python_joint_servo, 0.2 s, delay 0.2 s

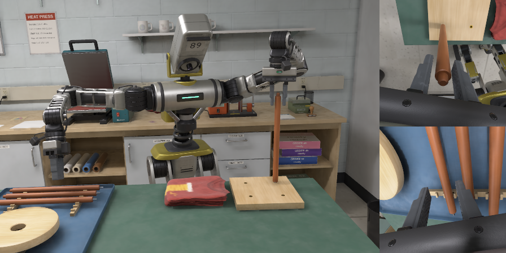R joints 85 118 -89 114 -89 65 101, 289 -539 104, 35 -2 -94, -90 26 -34, 38. L joints 121 43 -92 88 113 -110 -161, 438 223 327, 0 0 -100, -49 -87 0, 29. Torso joints 378. Base. Camera 1479 -404 553, -93 27 -25, 29 96 -3
right.servo_j([1.478, 2.051, -1.560, 1.985, -1.558, 1.130, 1.768])
right.gripper.move(0.038)
left.servo_j([2.119, 0.755, -1.607, 1.540, 1.975, -1.919, -2.803])
left.gripper.move(0.029)
torso.move(0.378)
base.move(0.000, 0.000, 0.000)

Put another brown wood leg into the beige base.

right.servo_j([1.459, 2.027, -1.597, 1.982, -1.605, 1.084, 1.803])
right.gripper.move(0.031)
left.servo_j([2.165, 0.759, -1.685, 1.552, 2.006, -1.873, -2.389])
torso.move(0.383)
